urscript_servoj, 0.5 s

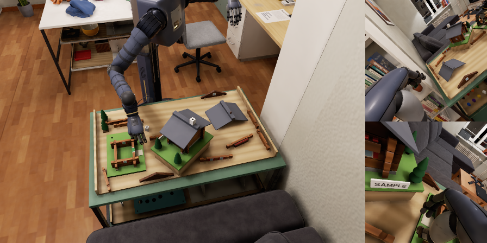R joints -37 21 59 110 39 -62 15, 222 -632 91, 12 4 -99, 61 -79 4, 24, tips 15 27 124, 24 67 126, 7 66 125, -10 40 65, -22 39 59. L joints 30 66 -6 135 99 -71 -6, 388 190 379, 13 -22 -97, -48 84 -26, 96, tips 15 12 123, 21 -106 124, 4 -106 125, -13 -107 122, -28 -104 102. Torso joints 719. Base. Camera 761 -1305 1144, -28 61 -74, 91 42 -1
servoj([-0.6428, 0.3670, 1.0304, 1.9223, 0.6880, -1.0827, 0.2691]) # right
rq_move(191) # right
set_thumb([0.015, 0.027, 0.124]) # right
set_index([0.024, 0.067, 0.126]) # right
set_middle([0.007, 0.066, 0.125]) # right
set_ring([-0.010, 0.040, 0.065]) # right
set_little([-0.022, 0.039, 0.059]) # right
servoj([0.5306, 1.1476, -0.1075, 2.3520, 1.7211, -1.2477, -0.1082]) # left
rq_move(0) # left
set_thumb([0.015, 0.012, 0.123]) # left
set_index([0.021, -0.106, 0.124]) # left
set_middle([0.004, -0.106, 0.125]) # left
set_ring([-0.013, -0.107, 0.122]) # left
set_little([-0.028, -0.104, 0.102]) # left
set_torso([0.719])
set_base([0.000, 0.000, 0.0000])

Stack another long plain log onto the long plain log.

servoj([-0.5395, 0.2228, 0.8305, 2.0840, 0.4912, -1.1315, 0.4174]) # right
set_thumb([0.015, 0.028, 0.124]) # right
set_ring([-0.010, 0.040, 0.066]) # right
servoj([0.5295, 1.1476, -0.1065, 2.3528, 1.7211, -1.2467, -0.1079]) # left
set_base([0.000, 0.000, -0.0003])
